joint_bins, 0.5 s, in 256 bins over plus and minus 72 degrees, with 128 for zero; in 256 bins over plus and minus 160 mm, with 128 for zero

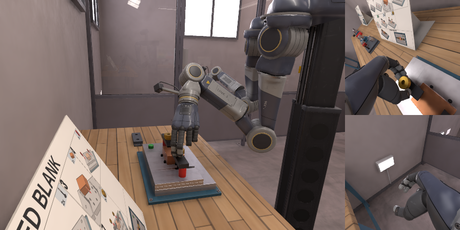R joints 92 18 -40 98 52 -78 4, 422 -442 938, 36 50 -79, 82 -58 0, 42, tips 15 18 124, 24 75 125, 6 75 125, -10 40 66, -21 39 59. L joints -47 10 46 118 -50 -115 66, 346 305 931, 0 0 -100, 2 -100 0, 33, tips 15 -23 124, 23 -71 125, 6 -71 125, -10 -40 66, -22 -39 59. Torso joints 631. Base. Camera 252 925 1212, 18 -95 -27, -98 -19 3

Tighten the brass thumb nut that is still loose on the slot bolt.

128 128 128 128 128 128 128 111 128 128 128 128 128 128 128 128 128 128 128 128 128 128 128 127 121 127 133 136 132 121 73 128 129 128 128 132 128 128 127 129 128 128 128 128 128 128 128 128 128 128
